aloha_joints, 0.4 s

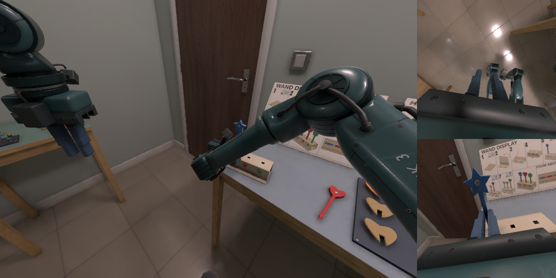R joints 112 -5 -137 91 -131 96 -43, 590 -103 108, 81 -56 -15, -57 -82 1, 8. L joints 120 62 -87 111 114 -111 54, 369 280 232, 1 0 -100, 0 -100 0, 23. Torso joints 248. Base. Head 0 32. Camera 119 1 417, 85 1 -53, 1 -100 0
[2.087, 1.085, -1.519, 1.946, 1.989, -1.939, 0.945, 0.21, 1.953, -0.079, -2.391, 1.593, -2.283, 1.681, -0.753, 0.07, 0.248, 0.000, 0.000, 0.000, 0.008, 0.558]

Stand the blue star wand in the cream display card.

[2.087, 1.085, -1.519, 1.945, 1.989, -1.939, 0.945, 0.21, 1.901, -0.095, -2.416, 1.565, -2.303, 1.679, -0.723, 0.00, 0.248, 0.000, 0.000, 0.000, 0.008, 0.558]
